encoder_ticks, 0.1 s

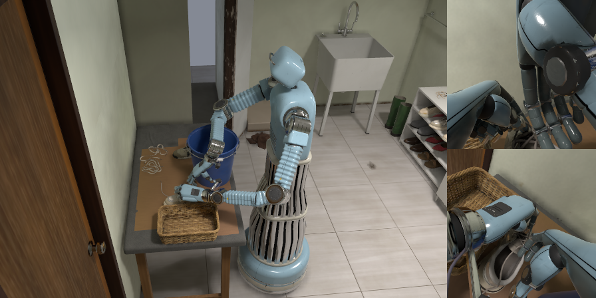R joints 67 14 -74 85 45 -86 89, 457 113 137, -46 3 -89, 88 -8 -46, 96, tips 16 32 127, 26 144 127, 5 145 127, -11 146 122, -28 149 106. L joints 18 40 -38 82 19 -1 54, 579 129 106, 23 -53 -81, -93 12 -34, 0, tips 16 -85 124, 19 -93 128, 6 -71 80, -10 -65 57, -22 -62 51. Torso joints 493. Camera 526 1556 1477, -9 -79 -61, -99 10 1
2812,2204,1203,3012,2556,1070,3056,96,16,32,127,26,144,127,5,145,127,-11,146,122,-28,149,106,2258,2500,1616,2979,2264,2037,2657,0,16,-85,124,19,-93,128,6,-71,80,-10,-65,57,-22,-62,51,493

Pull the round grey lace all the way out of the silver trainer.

2807,2202,1202,3006,2558,1078,3052,97,16,32,127,24,147,127,8,144,128,-11,146,123,-27,149,106,2283,2536,1590,2996,2286,2029,2676,0,19,-105,115,22,-71,119,7,-70,76,-10,-65,57,-21,-62,51,493
